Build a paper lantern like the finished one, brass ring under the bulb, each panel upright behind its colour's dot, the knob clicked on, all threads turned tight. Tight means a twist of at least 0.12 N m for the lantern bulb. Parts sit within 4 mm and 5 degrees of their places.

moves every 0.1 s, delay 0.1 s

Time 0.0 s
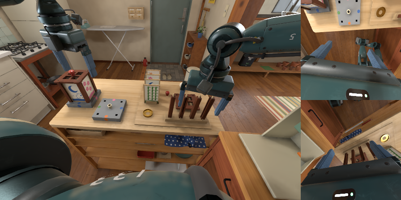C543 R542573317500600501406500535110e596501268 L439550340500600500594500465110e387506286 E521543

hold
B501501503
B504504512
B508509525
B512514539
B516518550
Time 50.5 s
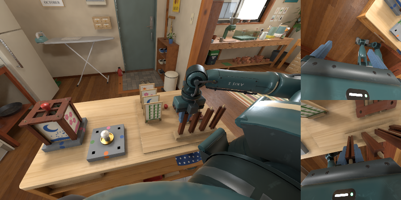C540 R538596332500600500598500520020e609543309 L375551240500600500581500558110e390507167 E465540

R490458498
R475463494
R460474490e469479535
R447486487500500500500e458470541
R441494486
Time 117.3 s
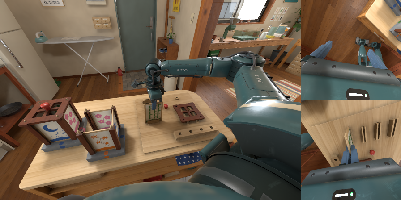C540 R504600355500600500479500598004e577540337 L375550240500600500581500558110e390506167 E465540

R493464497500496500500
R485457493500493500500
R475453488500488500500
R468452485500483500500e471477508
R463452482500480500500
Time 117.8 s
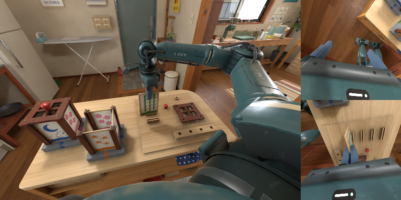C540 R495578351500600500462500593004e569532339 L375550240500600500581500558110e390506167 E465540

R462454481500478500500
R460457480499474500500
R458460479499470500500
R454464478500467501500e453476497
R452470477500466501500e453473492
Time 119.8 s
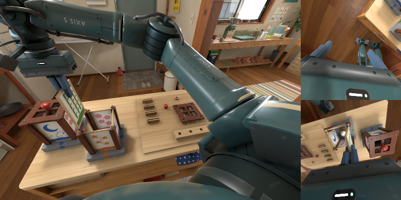C540 R435556321499600501402500479004e508518330 L375550240500600500581500558110e390506167 E465540

R501506500
R500506500
R500505500
R500505500
R500505500
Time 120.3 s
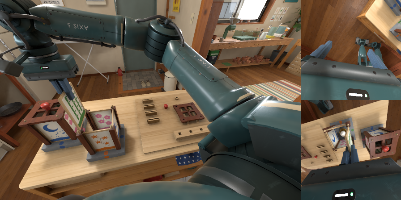C540 R435559321499600501402499479004e508519331 L375550240500600500581500558110e390506167 E465540

R500506500
R500506500
R500505500
hold
R500501500
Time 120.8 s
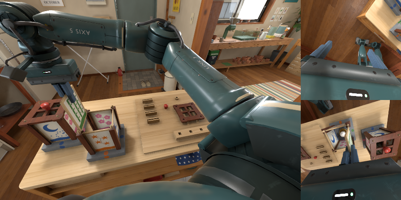C540 R435561321499600501402499479004e508520331 L375550240500600500581500558110e390506167 E465540

hold
hold
R500511500
R500524500
R500536500
R500542500
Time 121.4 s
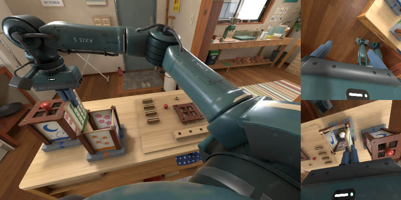C540 R435568321499600501402499479004e509523332 L375550240500600500581500558110e390506167 E465540

R500545500
R500544499e502518504
R500541499
R500537500
R500527500
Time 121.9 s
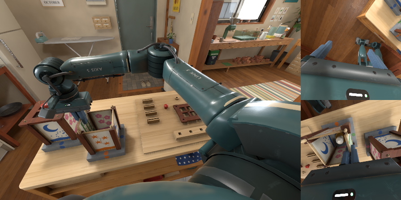C540 R435593321499600501402499479004e509535335 L375551240500600500581500558110e390506167 E465540

R500517499
R501507500
R501503500
hold
hold
R500500500500500500500
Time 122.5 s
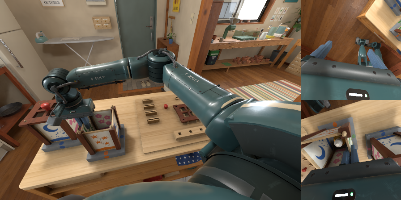C540 R435596321499600501402499479004e509537335 L375551240500600500581500558110e390506167 E465540

hold
hold
hold
R500500500500500500512
hold
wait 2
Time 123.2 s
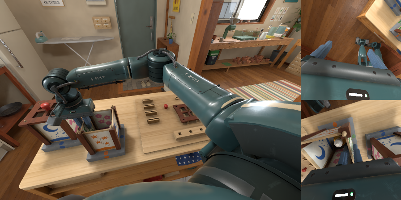C540 R435596321499600501402499479016e509537335 L375551240500600500581500558110e390506167 E465540

R500496500
R500486500
R500472501
R501457502
R507452505500503499506
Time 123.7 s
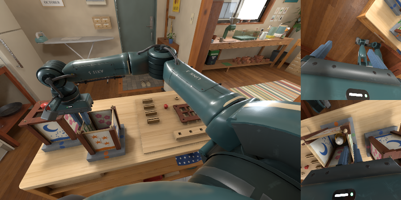C540 R435588321498600501402499479016e509534335 L375551240500600500581500558110e390506167 E465540

R518459512500509499500
R531474522500516500512
R543490530500521500500
R551503535500525500507
R553513537500526500500
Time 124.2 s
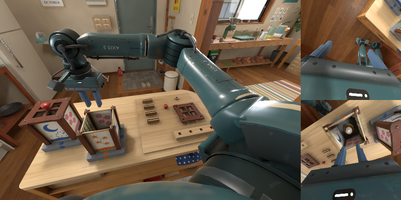C540 R453574334499600501400499510037e528527340 L375551240500600500581500558110e390506167 E465540

R553518536500526500506
R553521536500526499500e551510505
R552523536499526499503e549509501
R551524536499526500500e547511498
R551525534500525500500e545512495
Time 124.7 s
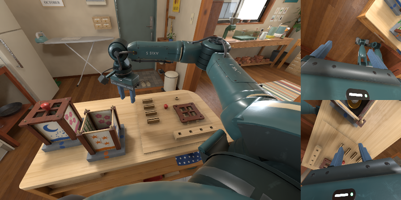C540 R480586353499600501416499555046e555532343 L375551240500600500581500558110e390506167 E465540

R550527534500525499500
R550529534500524499500
R548531534500524500500
R548533533500524500500
R547536531500523500500
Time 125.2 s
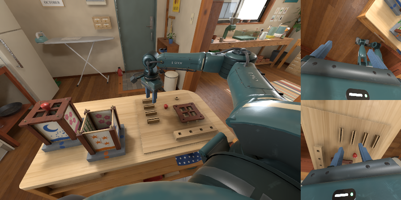C540 R506601371500600500449500586046e574540338 L375551240500600500581500558110e390506167 E465540

R544537529500521499500
R538536526500518499500
R530531522500515500500
R521524514501510500500
R511516507501506500500
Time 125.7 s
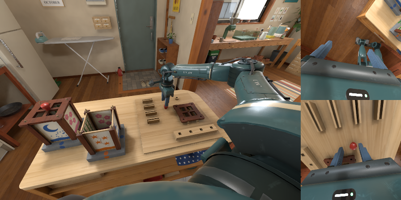C540 R524618383500600499476501597046e579545336 L375551240500600500581500558110e390506167 E465540

R504507503
Re499496501
hold
hold
hold
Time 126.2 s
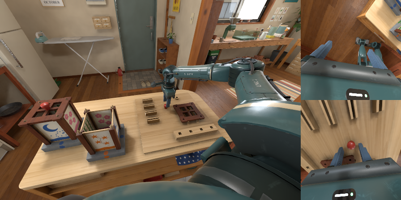C540 R526620384500600500479500598046e579544336 L375550240500600500581500558110e390506167 E465540

R500509501500500500496
R500518501500500500492
R501521500
R501517500
R500510500
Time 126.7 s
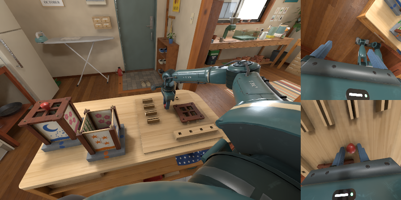C540 R526627384500600500479500598038e578546336 L375550240500600500581500558110e390506167 E465540

hold
hold
R500500500500500500462
hold
hold
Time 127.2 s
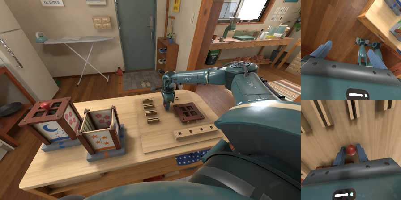C540 R526628384500600500479500598027e577547336 L375550240500600500581500558110e390506167 E465540

hold
hold
hold
R504491499
R510481496
R523473492
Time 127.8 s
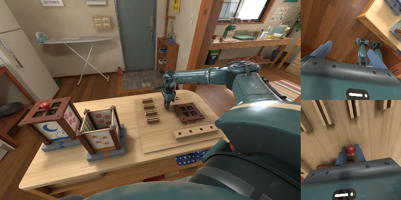C540 R527625384500600500479500598026e580546335 L375550240500600500581500558110e390506167 E465540

R536472487
R547476482
R552483479
R549493481
R541502485
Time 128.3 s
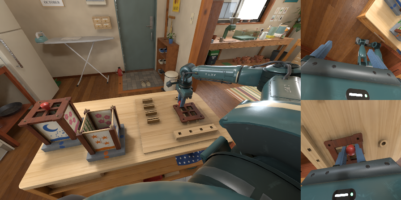C540 R551614375500600501479499598026e600543320 L375550240500600500581500558110e390506167 E465540

R526510491
R513514495
R505510499
hold
hold
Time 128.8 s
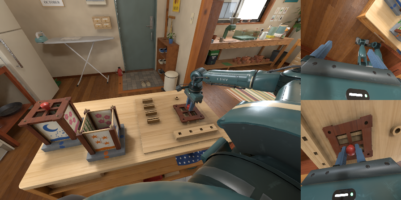C540 R558619372500600500479500598026e604543316 L375550240500600500581500558110e390506167 E465540

hold
R499501500
R500503501
R500505501500500501500
R500505500
R500505500
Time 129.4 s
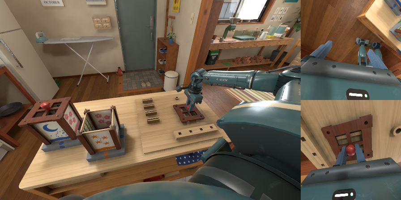C540 R558620373499600500479500598026e604543316 L375550240500600500581500558110e390506167 E465540

R500505500
R500505500
R500505500
R500505500
R500505500
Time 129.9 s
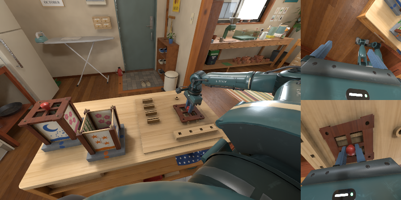C540 R558623373499600500479500598026e603543317 L375550240500600500581500558110e390506167 E465540

R501507500
R501509500
R500509500
hold
hold
R500497500
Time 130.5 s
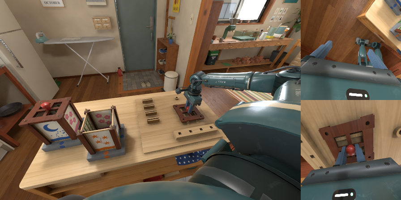C540 R558623373499600501479499598026e603544318 L375550240500600501581499558110e390506168 E465540

R498484499
R489468497
R477459491
R463457486
R455459483
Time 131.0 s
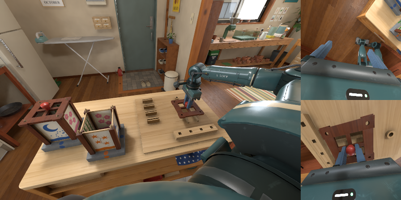C540 R549607369499600501479499598026e603542317 L375550240500600500581500558110e390506167 E465540

R449462480e483493518
R447465478e479491521
R445469477e473490523
R444473476e468490525
R443475475
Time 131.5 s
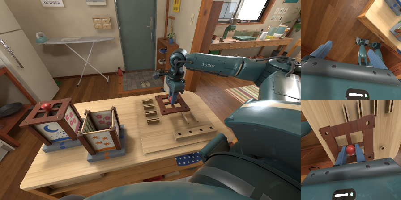C540 R521591357499600500479500598026e591539328 L375551240500600500581500558110e390507167 E465540

R443475475
R442475475
R442478475
R442479474e447483517
R442481474
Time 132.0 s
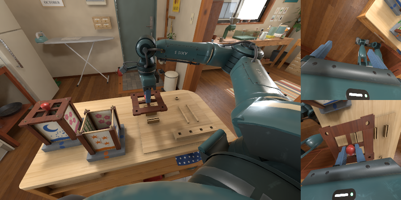C540 R491578344500600500479500598026e566531340 L375551240500600500581500558110e390506167 E465540

R441482474501500501500
R442486474
R442493474
R443501474
R449507477e449496492
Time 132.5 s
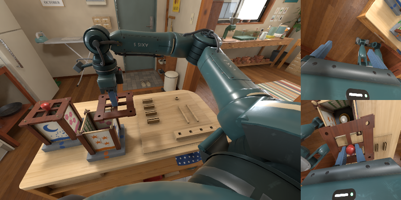C540 R460573330499600501479499598026e534526341 L375551240500600500581500558110e390506167 E465540

R459510482
R475513490
R488514495
R496509499
hold
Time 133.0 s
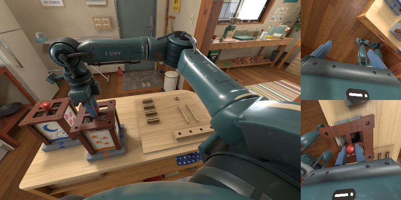C540 R448578324499600501479499598026e522527339 L375550240500600500581500558110e390506167 E465540

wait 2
R501500500
R501501500
R500502500
R500504500
R500505500
R500505500
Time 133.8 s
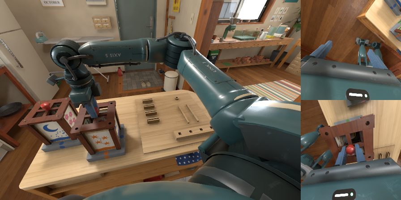C540 R448580324499600501479499598026e522528339 L375551240500600500581500558110e390506167 E465540

R500505500
R500505500
R500505500
R500505500
R500505500
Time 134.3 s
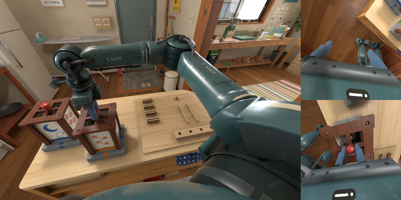C540 R448582324499600501479499598026e522529339 L375551240500600500581500558110e390506167 E465540

R500504500
R500504500
hold
R500500500
hold
hold
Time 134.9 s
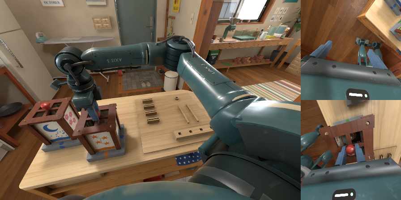C540 R448583324499600500479499598026e522530339 L375551240500600500581500558110e390506167 E465540

hold
hold
hold
R500500500500500500520
hold
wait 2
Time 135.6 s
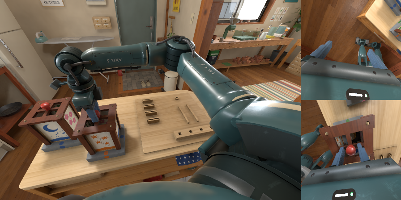C540 R448583324499600500479499598046e522530339 L375551240500600500581500558110e390506167 E465540

hold
R500491500
R500480500500500499505
R501468499
R503461498500500500507
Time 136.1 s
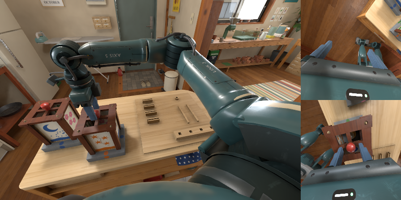C540 R448576324499600500479499598051e522526339 L375551240500600500581500558110e390506167 E465540

R511461494
R521465488500500500503
R529470483
R532474481
R528481483
